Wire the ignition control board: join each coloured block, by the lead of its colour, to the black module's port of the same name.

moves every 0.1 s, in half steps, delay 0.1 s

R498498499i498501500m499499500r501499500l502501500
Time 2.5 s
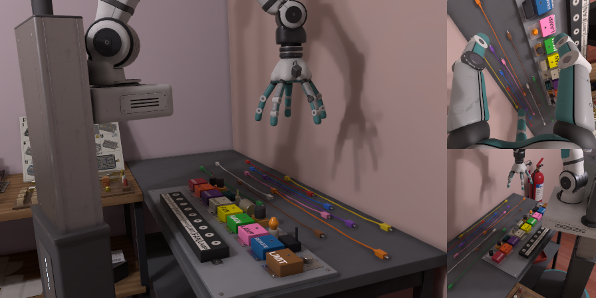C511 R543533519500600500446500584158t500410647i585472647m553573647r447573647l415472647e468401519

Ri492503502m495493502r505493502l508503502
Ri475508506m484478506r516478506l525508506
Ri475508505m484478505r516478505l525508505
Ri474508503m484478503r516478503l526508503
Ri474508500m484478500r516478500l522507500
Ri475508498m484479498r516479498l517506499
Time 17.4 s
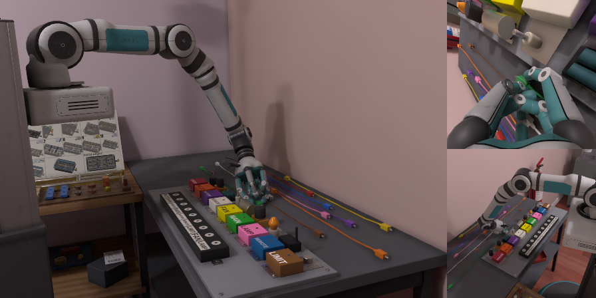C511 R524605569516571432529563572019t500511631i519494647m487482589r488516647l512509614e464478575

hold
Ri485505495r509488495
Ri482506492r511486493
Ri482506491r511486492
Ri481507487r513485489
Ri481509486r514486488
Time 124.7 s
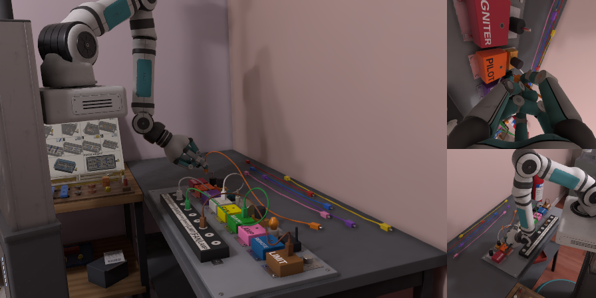C511 R481583597576563512559438449015t500511631i511495645m487481585r491511645l514508611e436440595

R499514497499500502500
hold
hold
hold
hold
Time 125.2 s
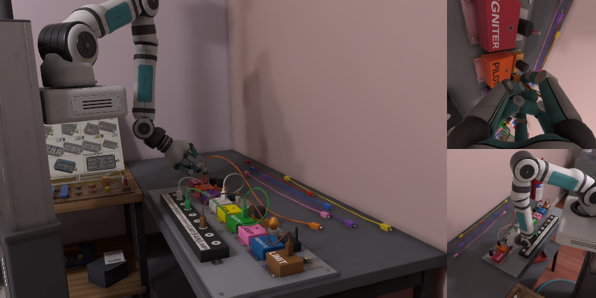C511 R480586597576564511560438450015t500511631i511495645m487481585r491510645l514508611e437445597

hold
R500498494
hold
hold
hold
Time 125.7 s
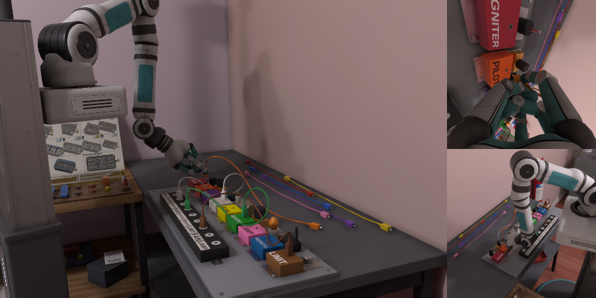C511 R481586596576564511560438450015t500511631i511495645m486481585r491510645l514508611e437445597

hold
R501500498
R499504497
R498508499
R498510499
R498510499
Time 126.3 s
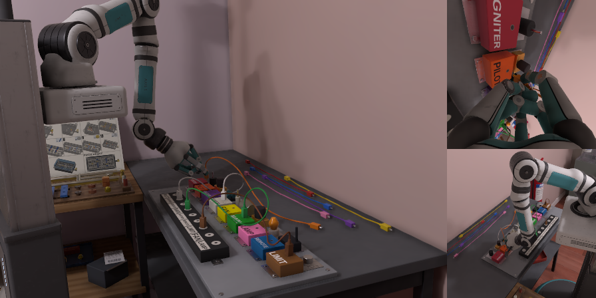C511 R481587596576564511560438450016t500511631i511495645m487481585r491510645l514508611e437446598

R496510499
R496510499
R499508497499500502500
R504506495
R507504492
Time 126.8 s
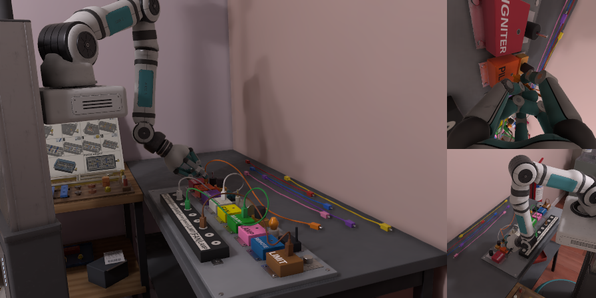C511 R480591597576564511560438450015t500511631i511495645m487481585r491510645l514508611e437449599

R507504492
R504504495
R499504497
R498506499500500506500
R498506499499500519500
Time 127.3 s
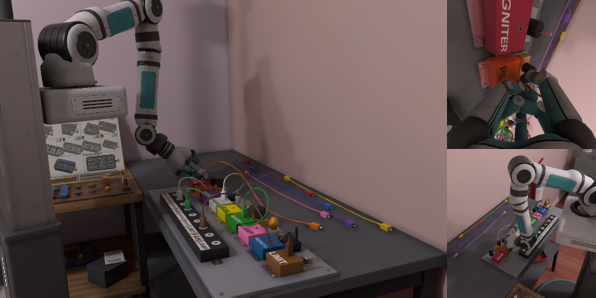C511 R481592596575565511560438450015t500511631i511495645m487481585r492511645l514508611e439450599

R501506496497500529500
R501508496495500535500
R501510496495500535500
R501510498495500535500
R501512498494500536500
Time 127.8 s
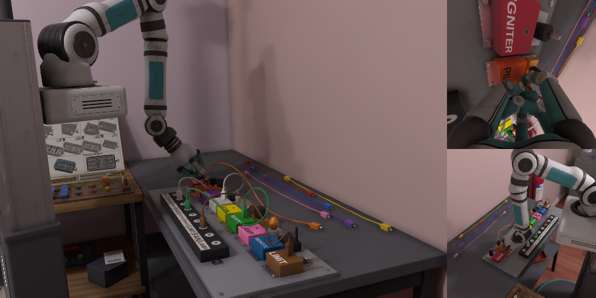C511 R481594596558581508573452452017t500512630i512497645m486481585r493513646l514508611e445441591

R501514498496500537500
R501514498496500531500
R501516498498500521500
R499520497499500513500
R501498498500500496500
